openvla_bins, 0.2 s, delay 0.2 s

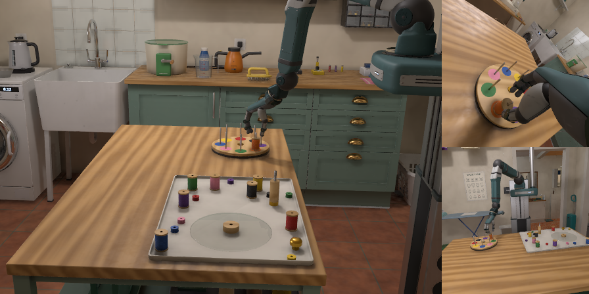R 129 -58 1877, -2 95 31, -73 -23 64, 41, tips 15 19 125, 24 75 126, 7 75 126. Base. Camera 1469, 2 -95 -31

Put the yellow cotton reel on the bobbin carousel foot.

128 137 95 129 113 123 114 128 128 128 128 128 128 128 128 128 128 128 128
